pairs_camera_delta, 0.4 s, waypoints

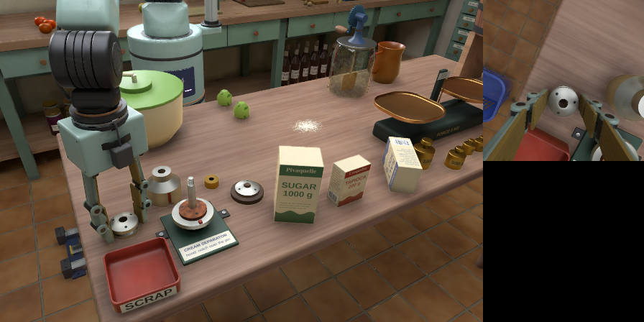R -243 122 742, -3 82 58, 69 -40 60, 66. Camera 555, 2 -82 -57

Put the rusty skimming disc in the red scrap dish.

position x=+0 y=-7 z=-5 rotation rx=-0.1 ry=-0.1 rz=+0.1 grip=+5
